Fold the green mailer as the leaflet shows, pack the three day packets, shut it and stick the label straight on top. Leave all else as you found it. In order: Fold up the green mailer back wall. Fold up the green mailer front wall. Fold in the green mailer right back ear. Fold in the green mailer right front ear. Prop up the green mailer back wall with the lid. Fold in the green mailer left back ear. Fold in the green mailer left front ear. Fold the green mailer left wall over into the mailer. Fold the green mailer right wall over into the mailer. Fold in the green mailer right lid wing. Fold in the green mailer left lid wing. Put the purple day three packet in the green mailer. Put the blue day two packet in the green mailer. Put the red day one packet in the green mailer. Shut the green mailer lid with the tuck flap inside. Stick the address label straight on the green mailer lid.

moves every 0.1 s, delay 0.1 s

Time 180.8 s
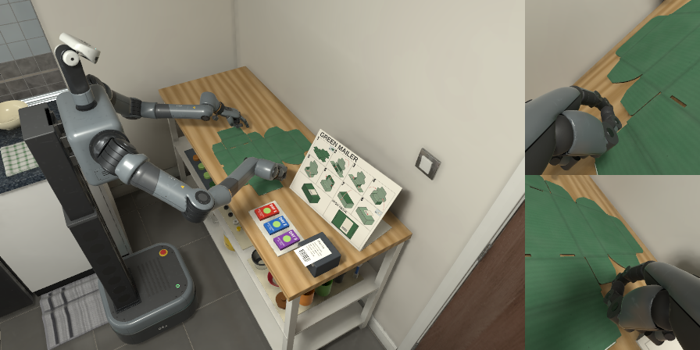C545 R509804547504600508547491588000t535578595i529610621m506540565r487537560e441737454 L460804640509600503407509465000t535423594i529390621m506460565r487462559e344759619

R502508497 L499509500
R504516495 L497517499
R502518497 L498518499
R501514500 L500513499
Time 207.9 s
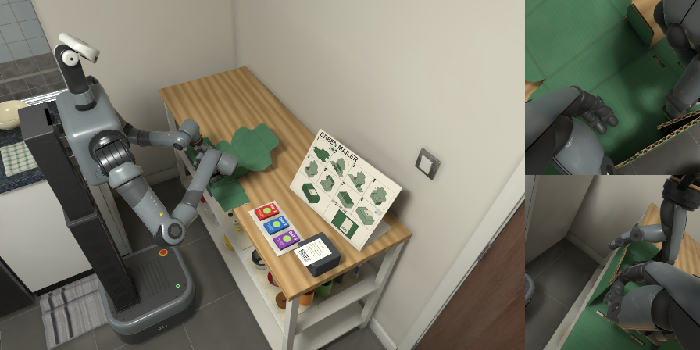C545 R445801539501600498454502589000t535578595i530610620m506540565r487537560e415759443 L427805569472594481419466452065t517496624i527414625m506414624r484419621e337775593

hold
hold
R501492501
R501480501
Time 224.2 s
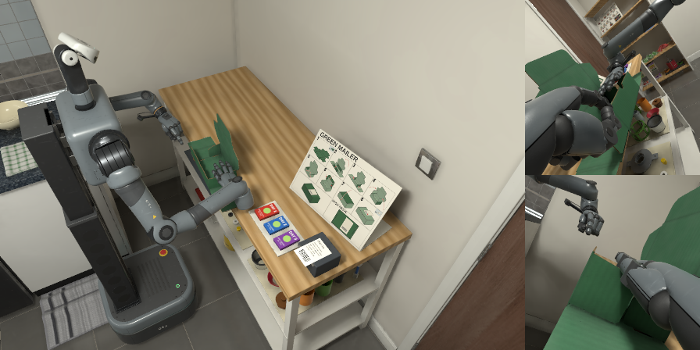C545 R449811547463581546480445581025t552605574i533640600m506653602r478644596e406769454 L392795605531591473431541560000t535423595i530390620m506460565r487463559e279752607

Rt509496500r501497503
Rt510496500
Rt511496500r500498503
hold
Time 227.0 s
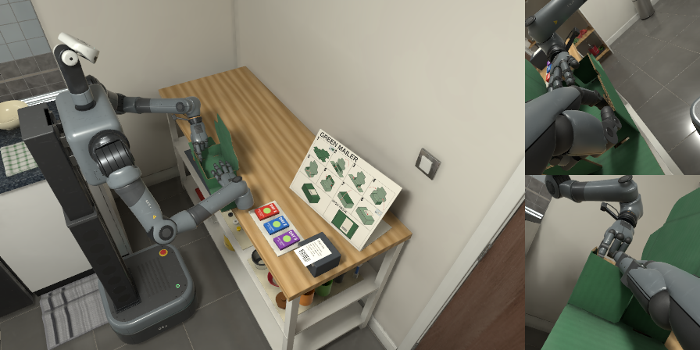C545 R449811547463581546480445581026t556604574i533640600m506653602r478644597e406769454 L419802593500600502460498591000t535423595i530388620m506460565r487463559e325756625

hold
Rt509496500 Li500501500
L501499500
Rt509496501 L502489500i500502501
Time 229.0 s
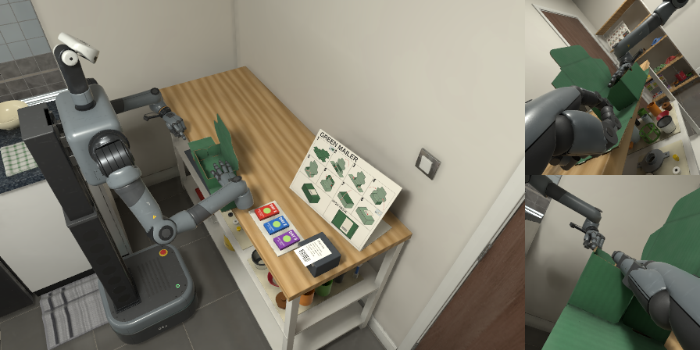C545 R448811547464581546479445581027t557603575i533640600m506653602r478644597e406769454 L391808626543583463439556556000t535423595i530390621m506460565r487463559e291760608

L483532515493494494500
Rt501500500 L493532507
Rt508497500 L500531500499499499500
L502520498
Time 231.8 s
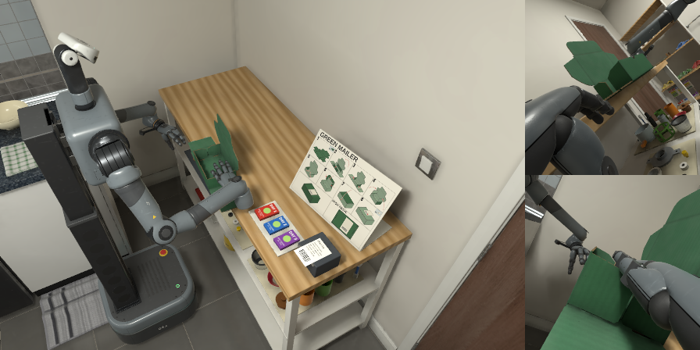C545 R449811547464581546479445581026t555604574i533640600m506653602r478645596e406769454 L383826632555574460441568544096t517512622i529393623m506393625r487460567e298766605

Rr501498503
Rt504498501i501504495
hold
Rr501497503
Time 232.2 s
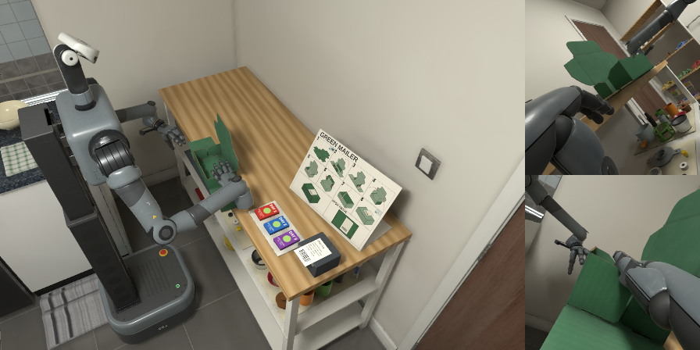C545 R449811547464581546479445581026t556604574i533639601m506653602r478645596e406769454 L383826632555574460441568544096t517513622i529393623m506393624r487460567e298766605

hold
Rr501498502
Rt504499500r501498502
Rt503499500r500499500
Rt504498500
Rr500499500
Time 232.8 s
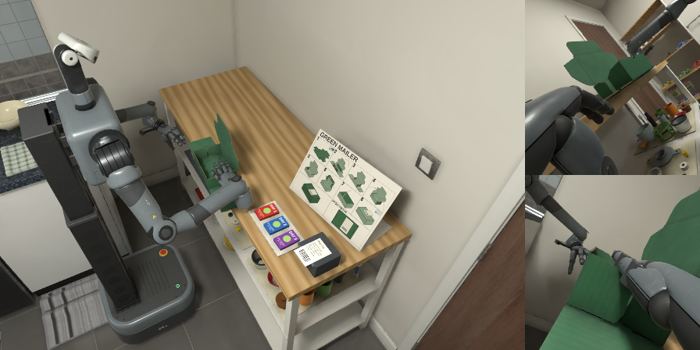C545 R449811547465581546479445581026t557603574i533640600m506653602r478644598e406769454 L383826632555574460441568544096t517513622i529393623m506393624r487460567e298766605

Rt504498500r500499499
Rt502499500r500499498
Rr500500497
Rr500501496
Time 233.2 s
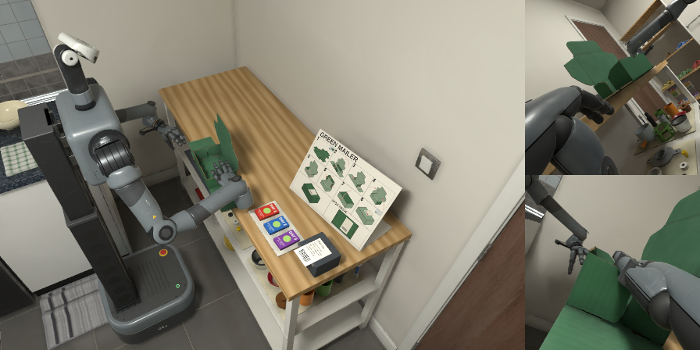C545 R449811547464581546479445581026t555604574i533640600m506653602r478644597e406769454 L383826632555574460441568544096t517513622i529393623m506393624r487460567e298766605

Rt502499500r500502496
Rt502500500r500499501
hold
Rt502499501r501497504
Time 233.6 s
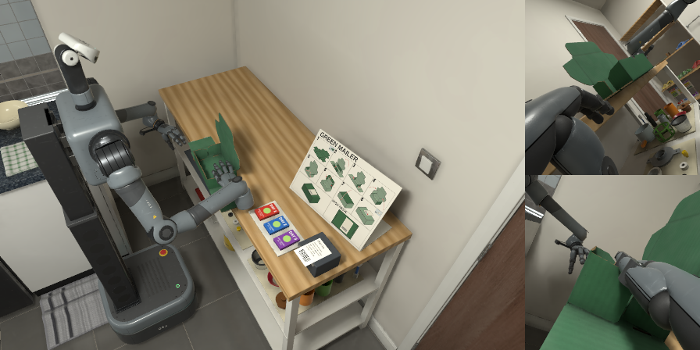C545 R449812546463581545480445581025t553605573i533640600m506653602r478646592e406769454 L383826632555574460441568544096t517513622i529393623m506393624r487460567e298766605

Rt504498501r501498504
Rt505497501r501498504
Rt505498500r501498504
Rr501497504
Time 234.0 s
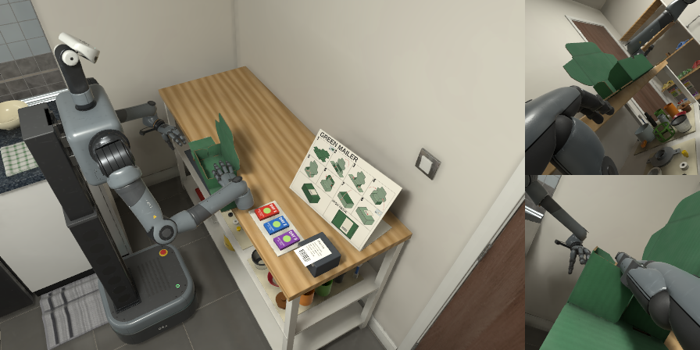C545 R449811547463581546480445581025t552605574i533640600m506653602r478645594e406769454 L383826632555574460441568544096t517513622i529393623m506393624r487460567e298766605

Rr501497504
hold
Rt504498501r500500501
Rr500499502
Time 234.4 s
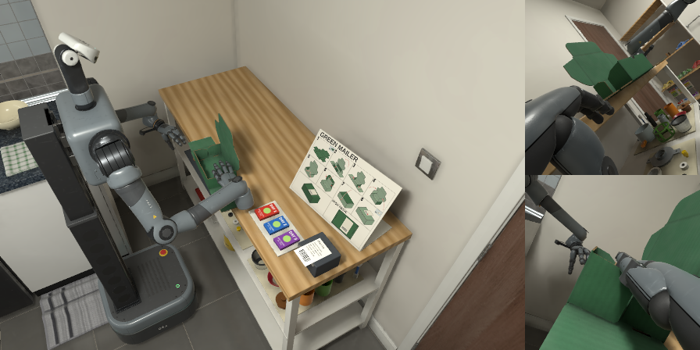C545 R449811547463581546480445581025t552605574i533640600m506653602r478646595e406769454 L383826632555574460441568544096t517513622i529393623m506393624r487460567e298766605

hold
Rr501497504
Rr501497505
Rt504499500r501496505
Rr501496505 L505500496
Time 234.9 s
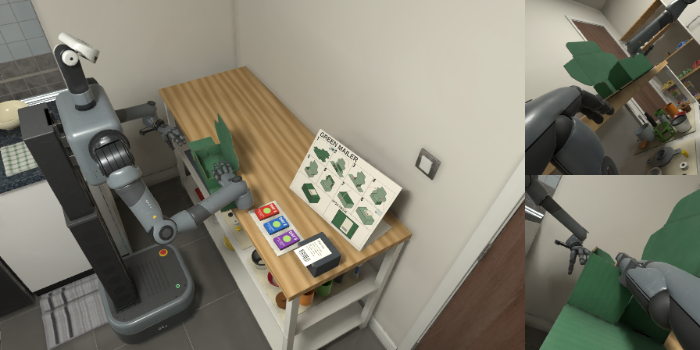C545 R449811547464581546479445581025t552605574i533640600m506653602r478645596e406769454 L383826632555574460441568544096t517513622i529393623m506393624r487460567e298766605

Rr501498503 L514501488500501501500
Rr501497503 L520501481500502500500
L521499479500502499500
L518494481499503499500t500499501i500502501m500501500
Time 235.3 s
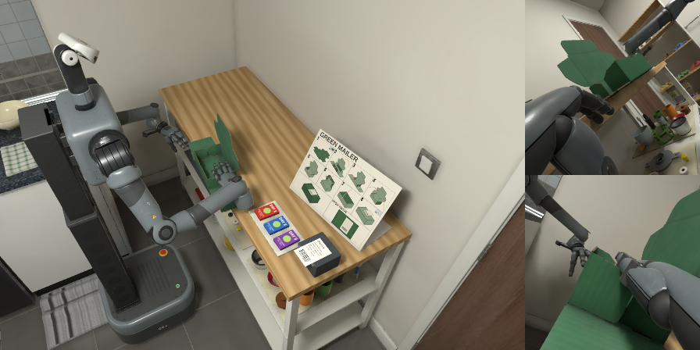C545 R449811547464581546479445581025t552605574i533640600m506653602r478644598e406769454 L389826627554574459442568545096t517513622i529393623m506393624r487460567e299767603

Rr501498502 L513485487499503498500
L511477492500504496500t499497501i500503501m500504500
L510472495501505495500m500504500e496496505
L513470497502506495500t500496501i500503501m500504500
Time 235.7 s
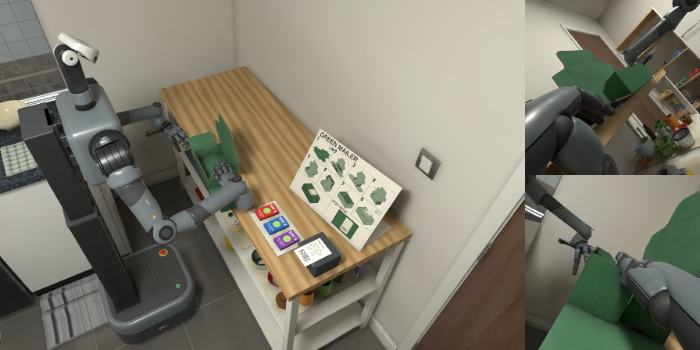C545 R449811546464581546479445581025t552605574i533640600m506653602r478643598e406769454 L395817621555571456448571549096t517510623i529397624m506397625r487460567e299767602

L516471497502508495500t500497501i500503500m500502500
L518472496503510495500t500495501i499505500m500503500
L519473493504512495500t500492502i500503501r500500499
Rt502499501 L520474490503513496500t500483502i500506502m500506500r500500497
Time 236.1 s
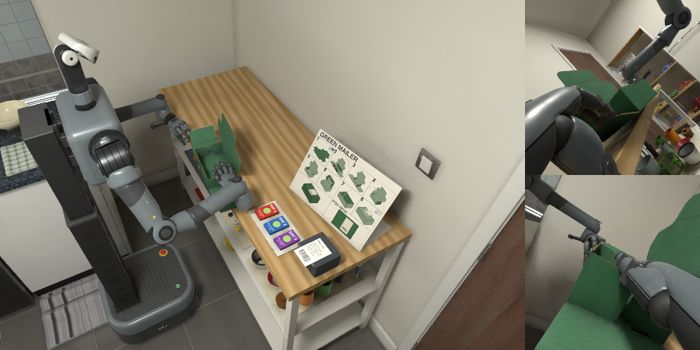C545 R449811546465581546479445581025t553605574i533640600m506653602r478644597e406769454 L401806619554569452459572557088t517506624i528401625m506402625r487460567e301766606

L521476488502511497500t501473501i499512502m500511500
Rr501497505 L522478487501508499500t501475500i499512502m500510500r500500497
L524480486501505502500t502472496i499515500m500513499r500500497
Rt504498500r501497503 L525483485500503503500t501485496i499511498m500508498r500500497
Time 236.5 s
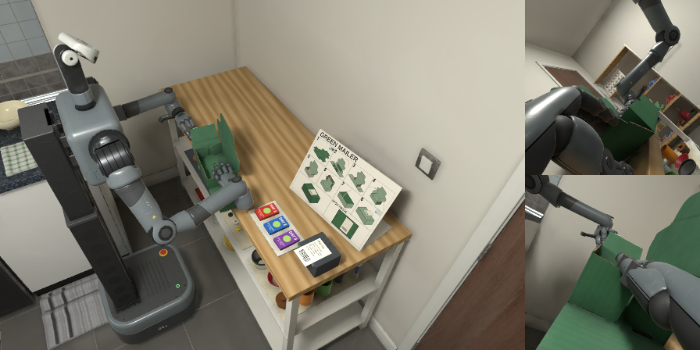C545 R448811547464581546479445581025t552605574i533640600m506653602r478645597e405769454 L409796613549569446471571564048t518478625i527413627m506415625r487460563e308766610

Rr501497503 L525486484499501503500t499518499i500499497m500497500r500500504
Rt507497500 L525488482t498524501i501494498m500494501
L524490481499500502500t499525500i501489499m500487501
Rt506498500 L522493479499502502500t500504500i500501500m500500501e513500503
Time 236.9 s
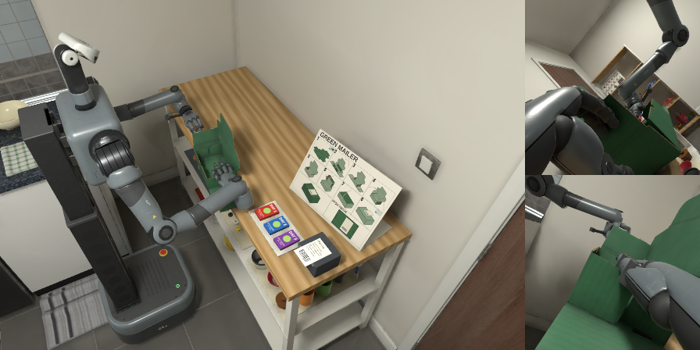C545 R449811547464581546479445581026t552604574i533640600m506653602r478643598e406769454 L420789605545570445469570564059t517490624i527415625m506414625r487460566e315766612

L520497477500504501500t500503500i500497500m500499500
Rr500499502 L517503476501506501500t500503500i500496500m500499500
Rt504499500 L515510475503506500500
Rt503499501r501498502 L513514478507505500500t500501500i500496500m500500499
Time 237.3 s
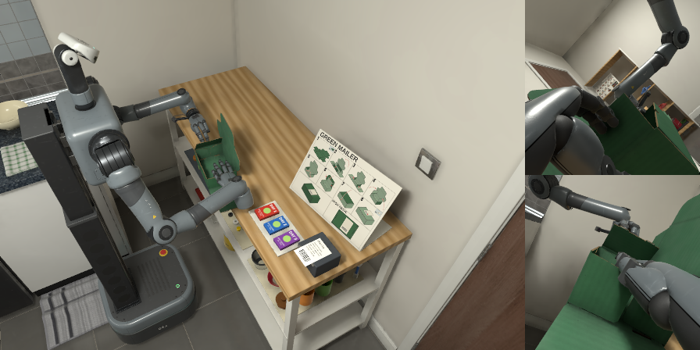C545 R448811547464581546479445581026t553604574i533640600m506653602r478646596e406769454 L427790595540571442474569567066t517494624i527413625m506411625r487460567e322767612

Rt502499501r501498502 L510515483513503501500i500497500m500502500
Rt501500501r501497503 L507512489517501502500i500499500m500501500
Ri500500499r501498502 L505509493518499503500t500494500i500504500m500502500r500500499
Rt501500500 L503506495519498504500t500485499i499509500m500506499r500500497
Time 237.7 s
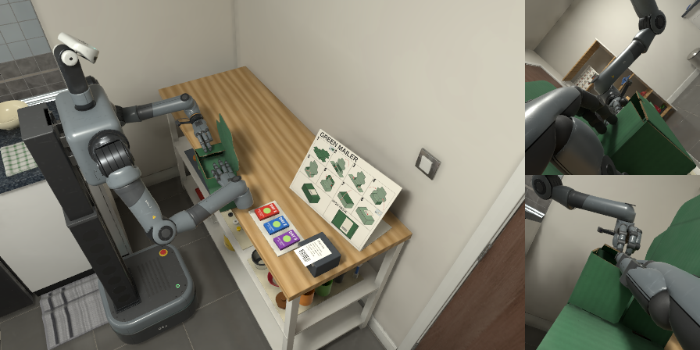C545 R448811547465581546478445581025t553605574i533640600m506653602r478644598e405769454 L429795589537583459474552581064t517493624i527411625m506413625r487460566e323766614

Rt499500500r500499500 L502506496519497504500t501473497i499515500m500512498
Ri500503496 L502507498519496504500t502474496i499517499m500514498r500500497
Rt502499500 L501507497518496503500t501485497i499510499m500507499r500500497
Rr500500499 L501506496517496503500t502485497i499511499m500508500r500500497
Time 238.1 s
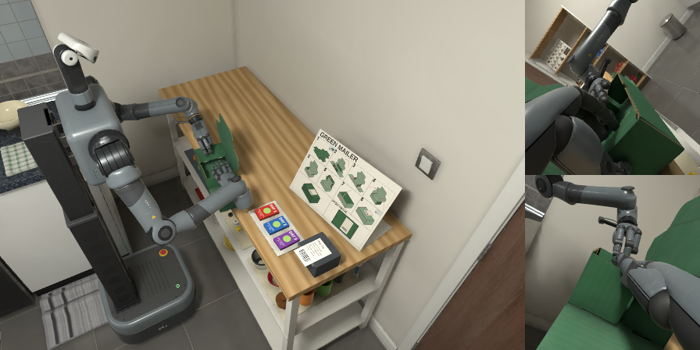C545 R448811547465582546478445581024t552605574i533638602m506653602r478644598e405769453 L429797590533593482468529590036t517477623i526423625m506426623r487460563e321764616

Rt505498500r500500499 L500506495515496503500t501491498i500507499m500504500r500500497
Rr500500499 L500507496514496502500t502494499m500502500r500500497
Rr500499499 L500507497512497500500t503498500i500501500m500498501
Rr500500498 L499509499510497499500t503495500r500499498
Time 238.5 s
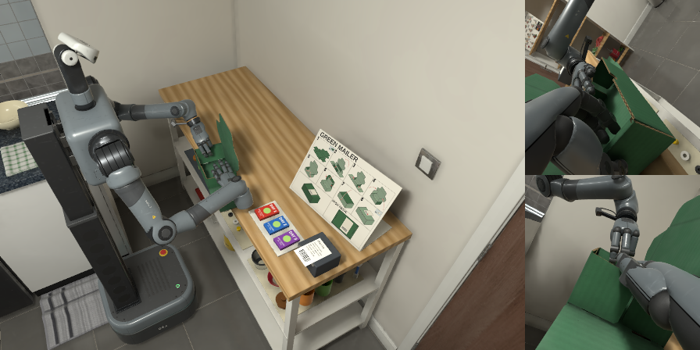C545 R448811547465581546478445581024t552605574i533639601m506653602r478644598e405769454 L429799589532594508462506592031t516476622i526428624m506430623r487460559e320763618

Rt504499500r500501497 L498511500507498496500
Rt503499500r500502496 L498510501505499493500t501488497i500504499m500503499r500498499
Rr500502495 L499508502504500494500t502482495i499509499m500507498
Rt502499500r500502496 L499507502503500496500t502482495i499509499m500507498
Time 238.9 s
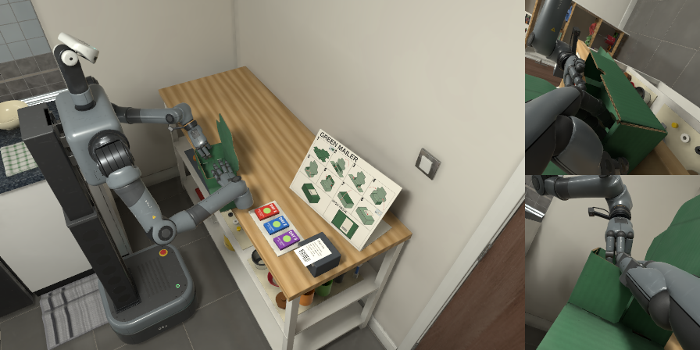C545 R448811547465581546479445581024t552605574i533639601m506653602r478646595e406769454 L428802590539590517460500592024t516471622i526429624m506432623r487458557e315764616

Rr500502495 L500505501502500497500t503480494i499513497m500509497
Rr500502495 L500504500501500497500t503481494i499513497m500509498r500500501
R499513498t502499501r500502495 L500504501501500497500t504480494i499513497
Rr500502494 L500504502501500498500t504479493i499513497m500509498
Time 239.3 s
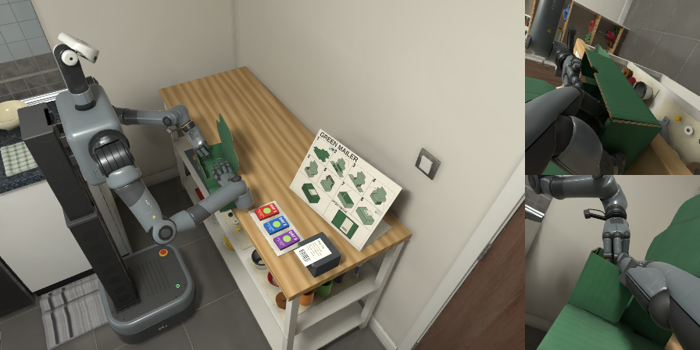C545 R448811547464581546479445581024t551605574i533639601m506653602r478648592e406769454 L427802591544588519460500592017t516468621i525433624m506436622r487457558e312764615

Rt502499501r500502494 Lt504477491i499514496m500510496
Rr500501496 L501505500500500500500t505475491i499515496m500512496r500500499
Rr501496503 Lt505474490i499516495m500512495
Rt503499500r501497504 L501505499500500500500
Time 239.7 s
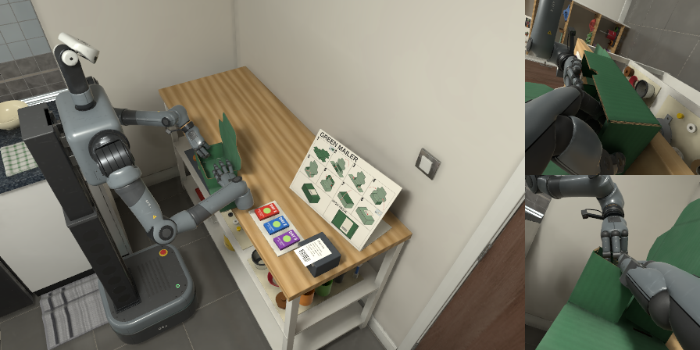C545 R448812546463581545480445581024t549605574i533639601m506653602r477650587e406769454 L427802591546587520460500592015t516467622i525435624m506437623r486457557e311764615

Ri500503496r501497505 L502505499500500500500t505472488i499516495m500513495
Rr501498504
Rr501498505 Lt506470487m500513494
Rr501497505 L501505500498501500500
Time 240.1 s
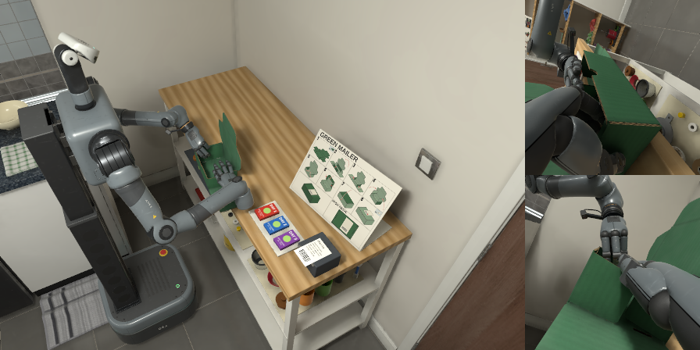C545 R448812547463581545480445581024t549606574i533639601m506653602r478648590e406769454 L427802591547586520460500592013t515467622i525437624m506439623r486458557e311764614

L501504501495503499500
Rr501497505 L500503501492505498500
Rr501497504 L500502501491506498500t506473488i499511496m500512495r500500499
Rr501497505 L501501502491505498500t505475489i499511496
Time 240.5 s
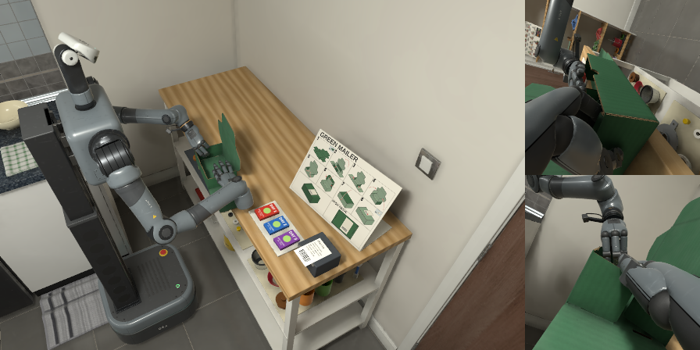C545 R448811547464581546479445581024t549605574i533639601m506653602r478647592e406769454 L427802592550586511465508593004t516461620i525442623m506441622r486458557e310762616

Rr501495506 L501500502491505498500m500513494
Rr501495506 L501500502492504498500
Rr501498503
hold
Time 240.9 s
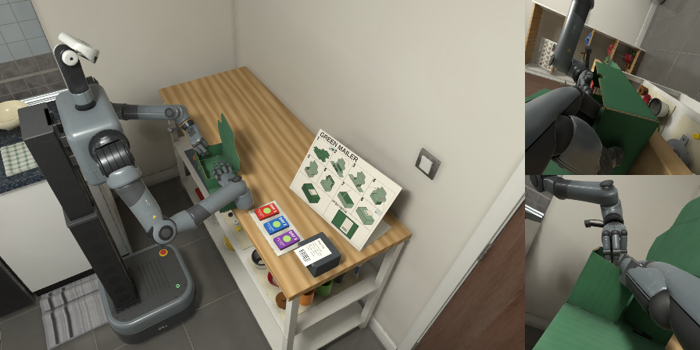C545 R448811547464581546479445581024t549605574i533639601m506653602r478644596e406769454 L427802592553585499471519594003t516460621i525441623m506440623r486458556e309760618

Lt505477490i499513495m500515492
Rr501497504
Lt505479491i499512496m500514493
R499509499r501496505 L503501499501500504500t504485495i500509497m500511495
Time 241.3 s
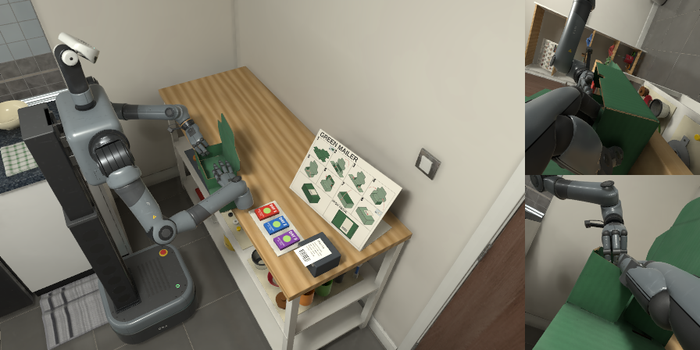C545 R448811547464581546479445581024t549605574i533639601m506653602r478646595e406769454 L427802592553585499471519594003t516460621i525441624m506440623r486458556e309760618

R500506499r501496505 L505503499502499509500t503490497i500506498m500509496
R501505499r501496505 L506504499503498513500t502493498i500504499m500507497
Rr501497504 L507506498503498514500t502494499i500503499m500506497
L506509499502499509500t502496499i500502499m500505497
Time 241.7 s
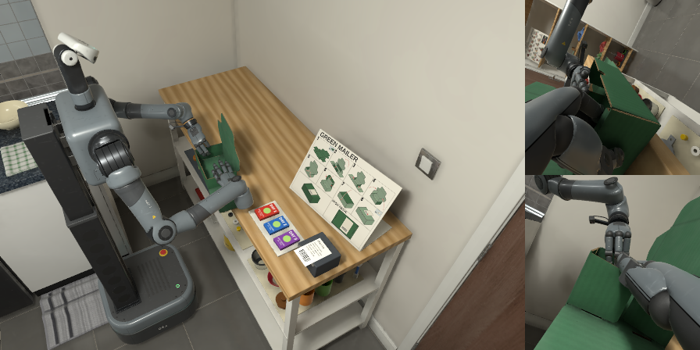C545 R448811546464582545479446581025t552605574i533639601m506653602r478643598e406769454 L428802592539592503467510594005t516463622i525441624m506442622r486458556e316760621

L504511499501500504500i501500500m500503499
L502512500t501495498i501498500m500501500
L501513500i500501499
Rr501499501 L501513500i500501500r500500501
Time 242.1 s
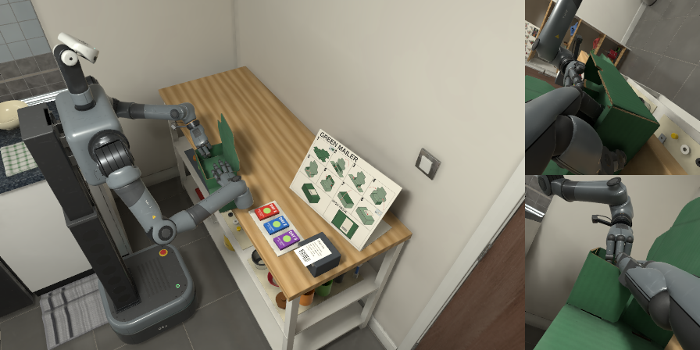C545 R448811546465582546479445581025t552605574i533639601m506653602r478643599e406769454 L428804592537593505467509594007t517465622i525441623m506443622r486457555e318760621

Lt501493498m500499501
hold
Rr501500500
hold
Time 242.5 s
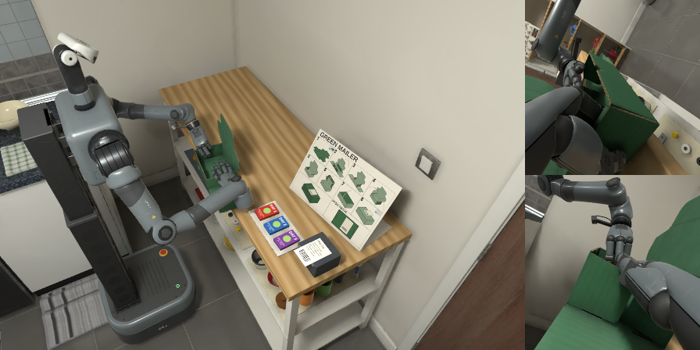C545 R448811546464582546479445581025t551605574i533639601m506653602r478643598e406769454 L428804592537593505467508594007t517466622i525442623m506442622r486457555e318760621

Ri500503496 Lt501494499i500499500m500499501
R501504500 L500508501t501496499m500498501
R501502500r501500500 L500502501t500497499i500498500
R502501501 L500501500m500498500
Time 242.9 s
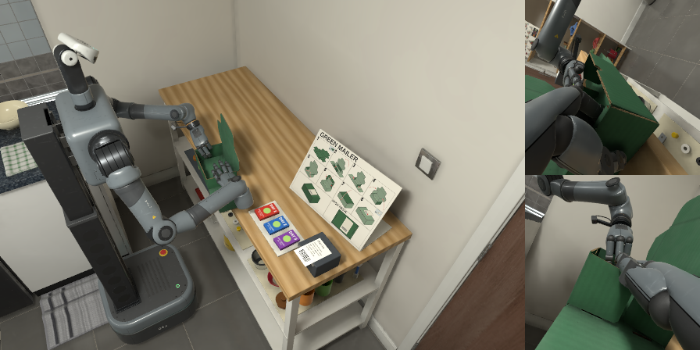C545 R448811546464582545479446581025t551605574i533639601m506653602r478644598e406769453 L428804592536593505467508594009t517466623i525441624m506440623r486457556e318760621

Rt501500500 L501501500m500500501r500501502
L500504500t500497500r500501502
L500507500t500498500r500501503
Rt502500500 L500510500
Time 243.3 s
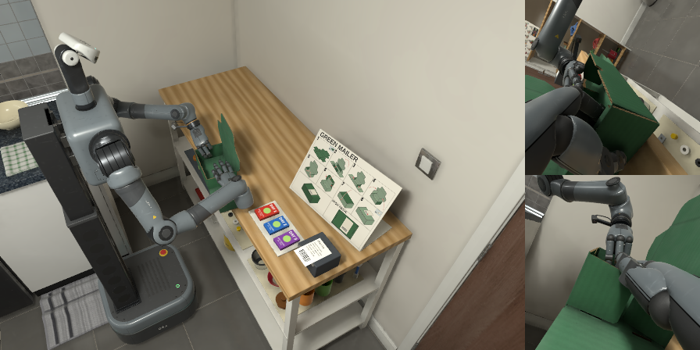C545 R448811546464582545479446582025t552605574i533639601m506653602r478644597e406769453 L429804592536593504467509594009t517466623i525440623m506440624r487458557e318760621

Rt504499500 L500514500
Rt504499500 L500517501r500501503
L499520501i500500501m500499500r500501504
L499521501
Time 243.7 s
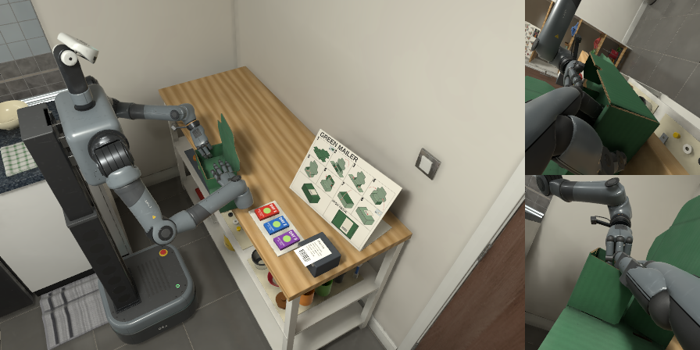C545 R448811546464582545480446582026t556604574i533639601m506653602r478644597e406769454 L429804591539592505467509594010t517467623i525440624m506440624r487458556e318760621

Rt502499500
Rt502499500
R502502501t503499500r501500500
Rt502500500 Lr500501505
Rr500501500
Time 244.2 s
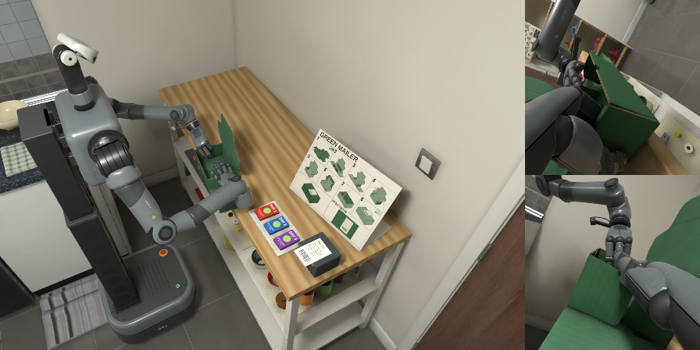C545 R448811546463582545480446582026t558603574i533639601m506653602r478644597e406769454 L429804591539592505467509594011t517467623i525440624m506439624r487458556e318760620

Rt501500500
R502502502t502499500
Rt501500500
Rr501499501
Rt499500500r501498501
Rt500500501r501499501
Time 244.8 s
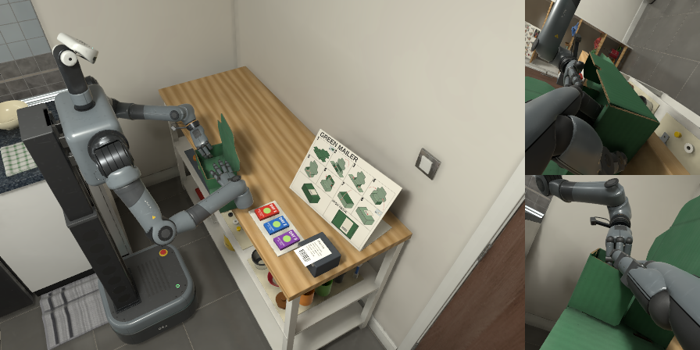C545 R448810546464582545480446582027t560603574i533640601m506653602r478644597e406769453 L429804591539592505467509594011t517467623i525440624m506439624r487458556e318760620

Rt499500500r501500499
hold
Rt501500500r500501499
Rt498501500i500502497
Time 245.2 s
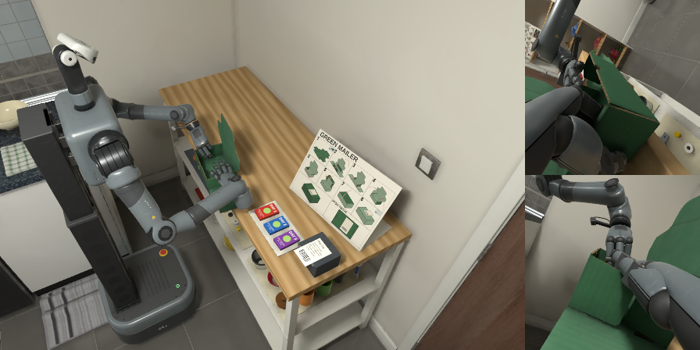C545 R448811546463582545480446582027t560602574i533640601m506653602r478644597e406769453 L429804591539592505467509594011t517467623i525440624m506439624r487458556e318760620

Ri500503496
Rr500499501
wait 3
Rr500500501
hold
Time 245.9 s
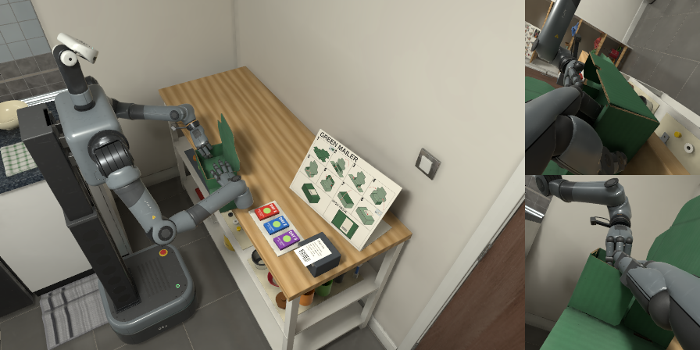C545 R448811546463582545480446582026t557604574i533640600m506653602r478644597e406769454 L429804591539592505467509594011t517467623i525440624m506439624r487458556e318760620

Rr500500501
hold
hold
hold
